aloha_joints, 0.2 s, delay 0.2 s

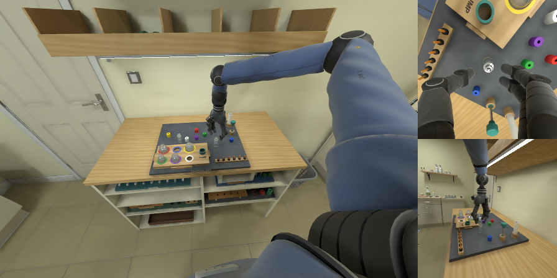R joints 111 46 -118 106 -73 9 130, 754 -315 115, 2 1 -100, 95 30 2, 53, tips 0 -39 176, 15 37 178, -15 37 178. Torso joints 711. Base. Head -20 41. Camera 136 -36 674, 70 -26 -66, -34 -94 0
[1.935, 0.807, -2.063, 1.847, -1.276, 0.164, 2.274, 0.35, 0.000, -0.039, 0.176, 0.015, 0.037, 0.178, -0.015, 0.037, 0.178, 0.711, 0.000, 0.000, 0.000, -0.352, 0.718]

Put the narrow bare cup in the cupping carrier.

[1.898, 0.802, -2.072, 1.838, -1.247, 0.135, 2.272, 0.30, 0.000, -0.035, 0.176, 0.015, 0.033, 0.178, -0.015, 0.034, 0.178, 0.710, 0.000, 0.000, 0.000, -0.352, 0.718]
